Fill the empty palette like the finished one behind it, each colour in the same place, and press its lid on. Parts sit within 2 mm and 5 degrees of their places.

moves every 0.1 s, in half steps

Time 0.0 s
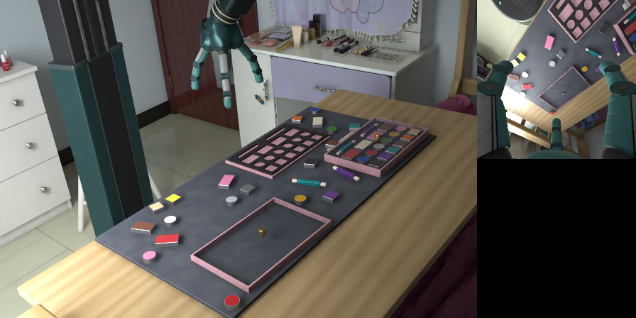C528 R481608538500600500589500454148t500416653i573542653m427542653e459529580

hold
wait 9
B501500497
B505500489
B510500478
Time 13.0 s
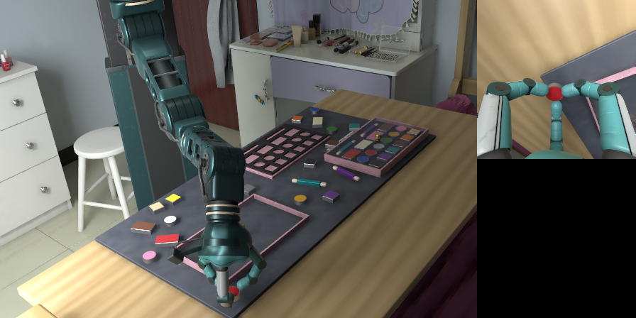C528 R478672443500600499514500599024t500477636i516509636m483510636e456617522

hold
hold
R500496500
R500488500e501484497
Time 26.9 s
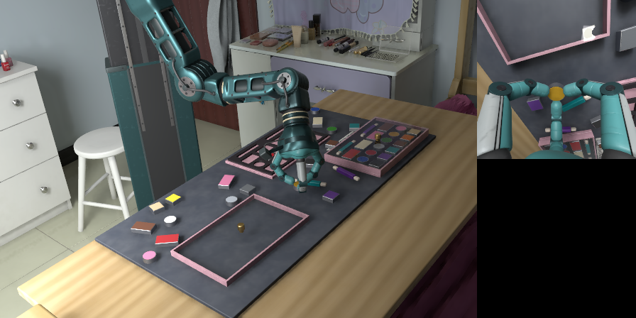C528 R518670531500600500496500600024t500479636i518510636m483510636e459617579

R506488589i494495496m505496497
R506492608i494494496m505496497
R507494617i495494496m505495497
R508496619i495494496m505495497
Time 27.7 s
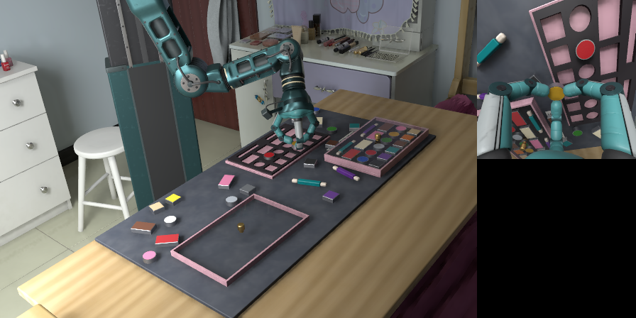C528 R521668581500600499496501600024t500479636i518510636m484510636e455621597

R507510610i495494496m504495496
R506514594i495494496m504495496
R506516575i495494496m504495497
R504518550i495494496m504495497
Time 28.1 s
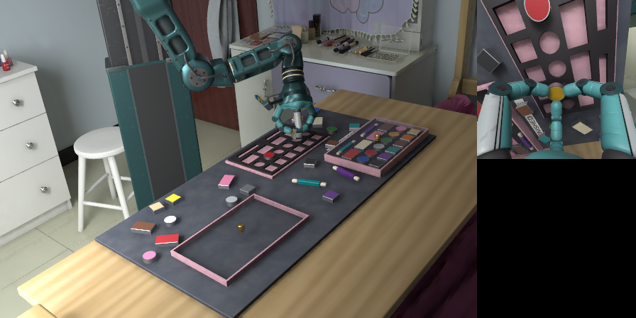C528 R522672600500600499496501600024t500479636i518510636m483510636e457620603

R501516528i495494496m504495497
R500512512i495494496m504495497
Rt500505498i495494496m504495497
R500502500i495494496m504495497
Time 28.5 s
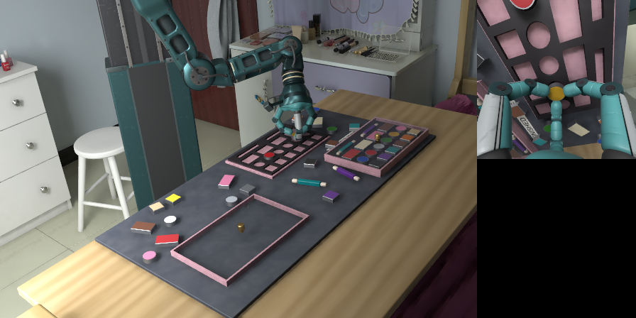C528 R522674603500600500496500600024t500479636i518510636m483510636e458619605

Ri495494495m504495496
Rt500505497i495493496m504495496
Ri495493496m504495497
Ri495493496m504495497
Ri495493496m504495497
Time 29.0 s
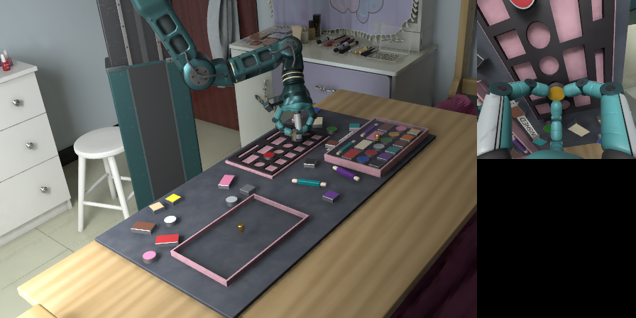C528 R522674603500600500496500600024t500479636i518510636m483510636e457619605

Ri495493496m504495497
Ri495493496m504495497
Ri495493496m504495497
Ri495493496m504495497
R500502500i495493496m503495497
R500506500i495493496m503495497
R500508500i495493496m503495497
Ri495493496m503495497
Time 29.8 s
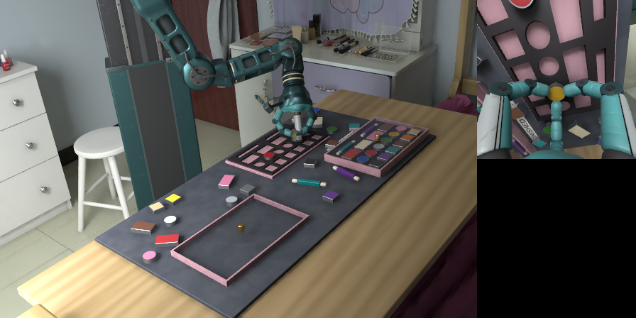C528 R522675603500600500496500600024t500479636i518510636m483510636e457619605

Ri495493496m503495498
R500502500i496493496m503495497
Ri496493496m504495497
Rt500505497i496493496m504494497
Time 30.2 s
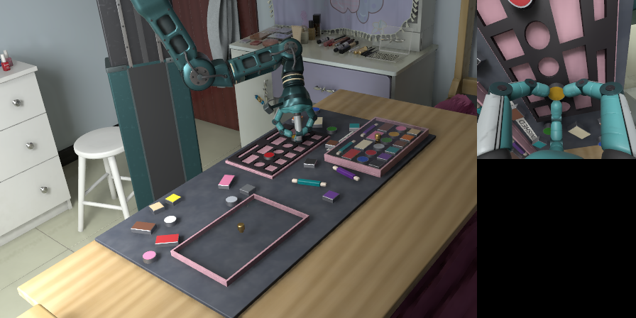C528 R522675603500600500496500600024t500479636i518510636m483510636e457619605

Ri496493496m504494497
Ri496493496m504494497
Ri496493496m504494496
Rt500504498i497495497m503496497
Rt500501499i499498499m501498499
Rt500499500i501500500m499500500
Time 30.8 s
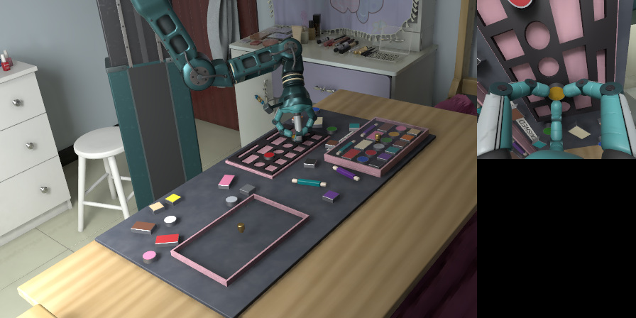C528 R522675603500600500496500600024t500479636i518510636m483510636e457619605

Rt500498500i501501500m499501500
Rt500498500i502501500m498501500
Rm497502500
R500498500
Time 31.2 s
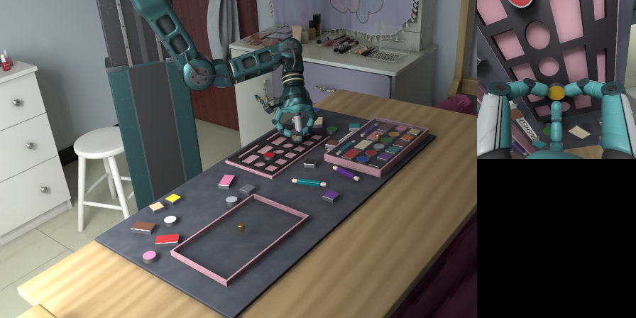C528 R522675603500600500496500600028t500477636i519511636m482511636e457619605

R500492500
R501484497t500497501i502501501m498501500
R502478484500498500500t500492501i507504501m493504500
R506476465500492500500
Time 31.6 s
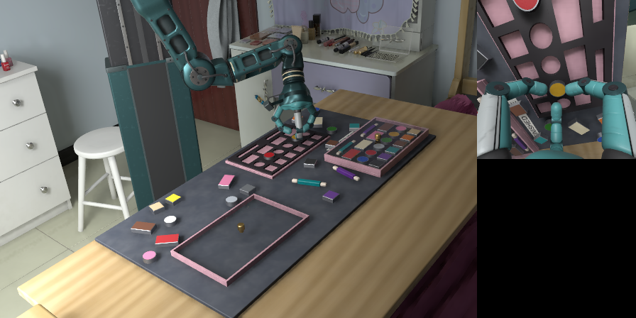C528 R523672601500600500495500600035t500474636i522513636m478513636e457619604

R512478437500482500500t500495500i505503500
R517482413500474500500
R520486394500466500500
R520490384499462498500
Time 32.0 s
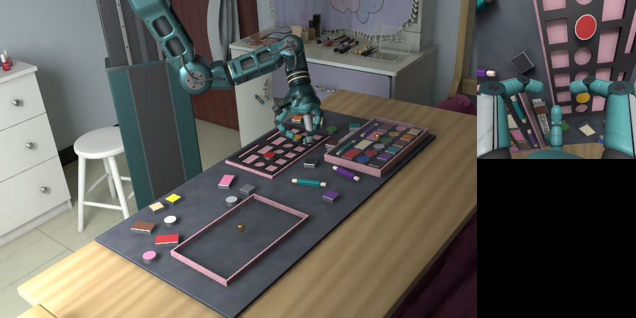C528 R526668583500600501476499597046t500469636i527515637m473516636e457620598

R521494382499460498500
R522496380497460499500
R522498380497460499500
R522502380499460498500
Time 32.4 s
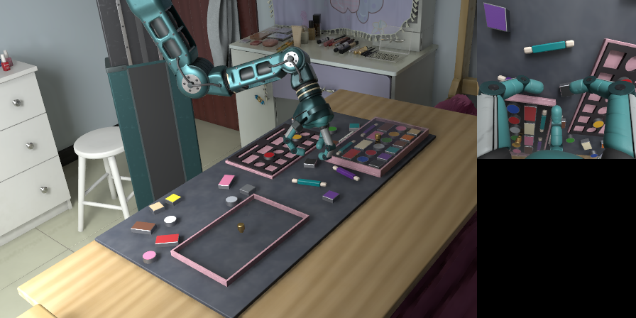C528 R531667557499600500448500585046t500469636i527516637m473516636e459619589

R522506383499462498500
R521508389499466498500
R517512405499474498500
R513514425500482500500
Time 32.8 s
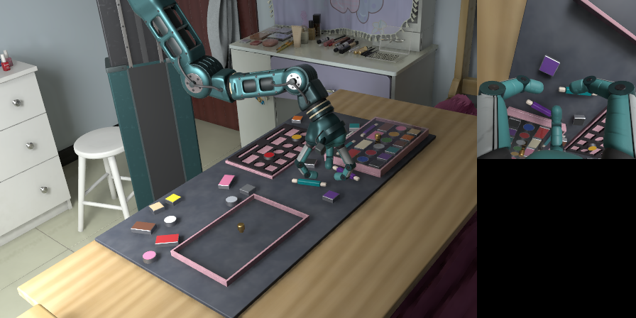C528 R535669533500600500428500570046t500469636i527516637m473516636e464614577

R509518451
R506516472499498498500
R502510489
hold
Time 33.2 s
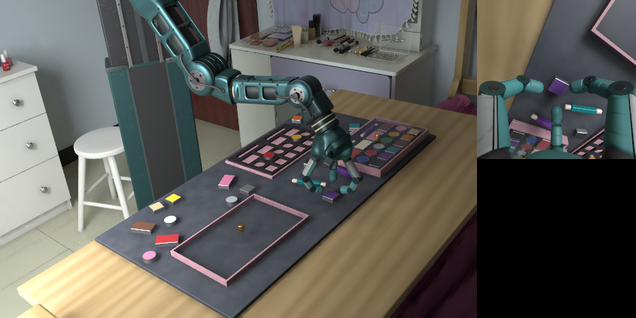C528 R536672525500600500426500567046t500469636i527516637m473516636e467611572

hold
hold
hold
R501514502
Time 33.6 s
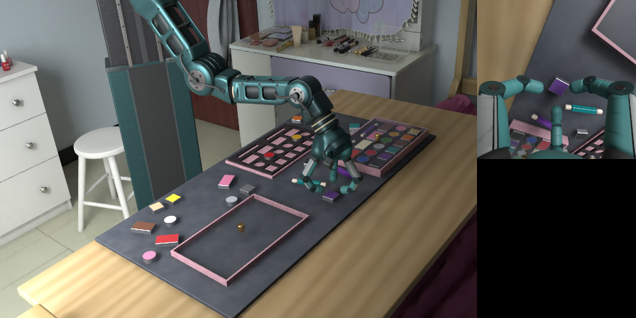C528 R536672525500600500426500567046t500469636i527516637m473516636e467611572

R501528502t500501500i497499500m502499500
R501526502t500507500i496497500m507496500
R500518500t500510500m504498500
R500510500t500505500i496497500m504497500
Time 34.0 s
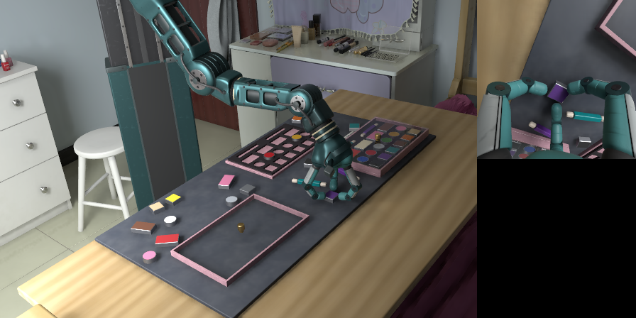C528 R536678526500600500426500567035t500476637i523513637m477513636e468610572

R500504500t500503500i496497500m504498500
Rt500497500i499500500m501500500
Rt500500499i497498498m503498498
Rt500502498i494496496m506496496
Rt500506497i491495494m509495494
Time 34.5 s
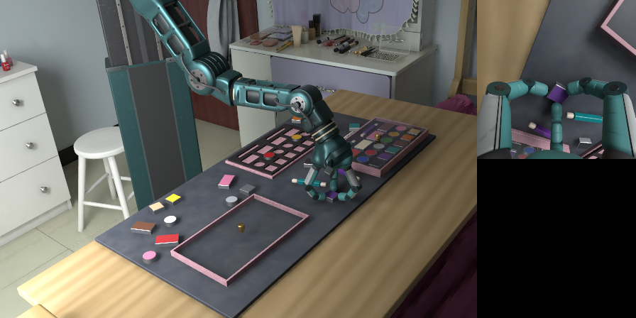C528 R537678526500600500426500567033t500477636i522513637m478513637e468610572

hold
hold
hold
R500498500
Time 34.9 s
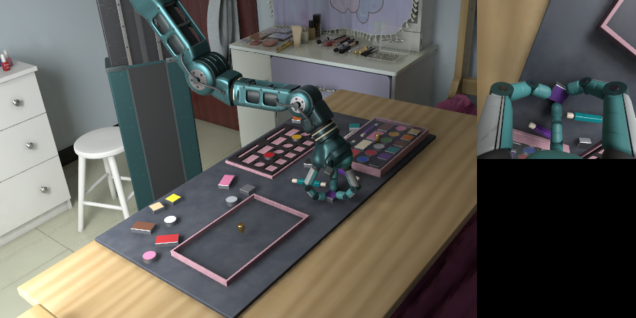C528 R537678526500600500426500567030t500481633i522513637m478513637e468610572

R500492500t500499500
R500486500
R500478500
R500474500
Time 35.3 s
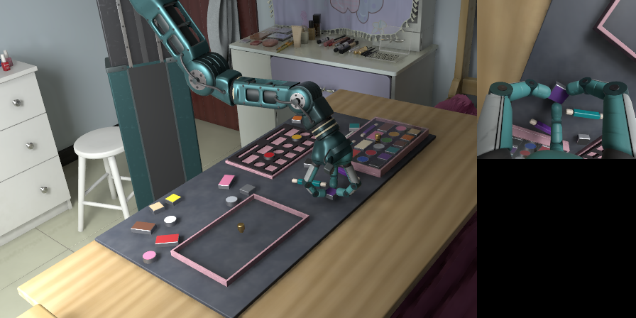C528 R537675526500600500426500567030t500481633i522513637m478513637e467611572

R500478500
R500486500
hold
hold
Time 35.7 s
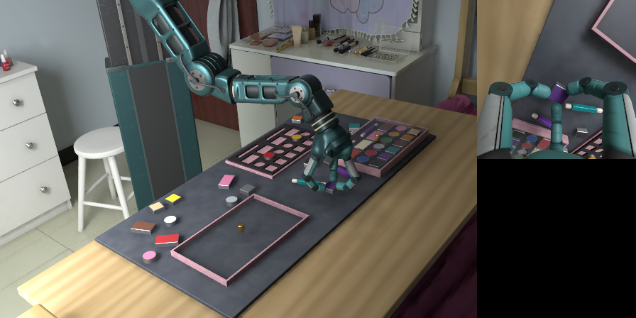C528 R537672526500600500426500567030t500481633i522513637m478513637e467611572

hold
R490490514
R480480532
R464482559500498500500
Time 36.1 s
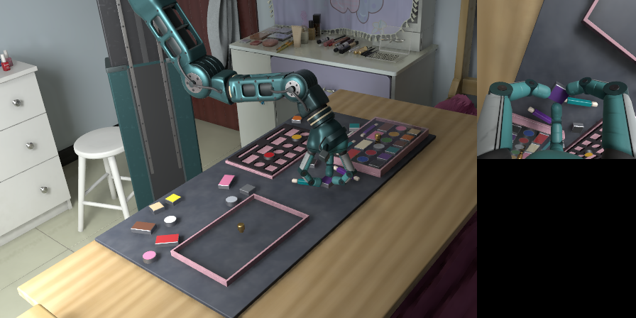C528 R534669530500600500426501567030t500481633i522513637m478513637e465613575

R452488581500496500500
R443494599501496502500
R437498605501496502500
R439504604501496502500
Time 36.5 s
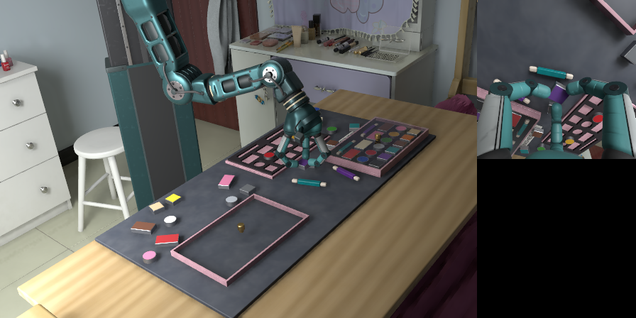C528 R523668549500600499424501565030t500480633i522513637m478513637e450622587

R441510600501496502500
R450516585
R461520568503498501500
R475522545
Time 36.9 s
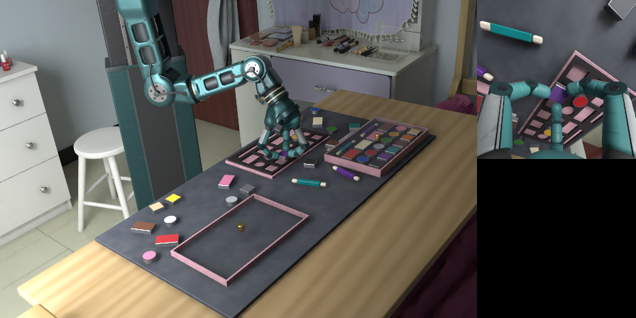C528 R511671570500600500422500563030t500480633i522513637m478513637e435625595

R485522524
R495516510500500500500
R499508503
hold
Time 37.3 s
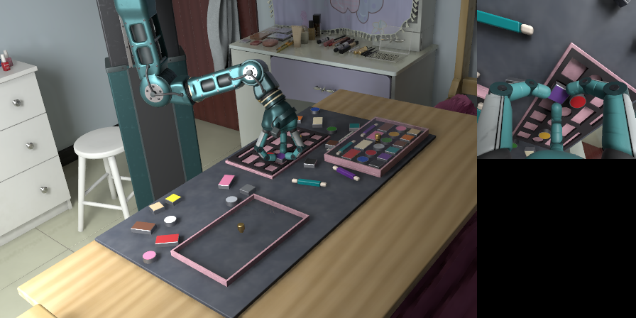C528 R510674572500600500422500563030t500480633i522513637m478513637e432625596

hold
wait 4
R497502499
hold
hold
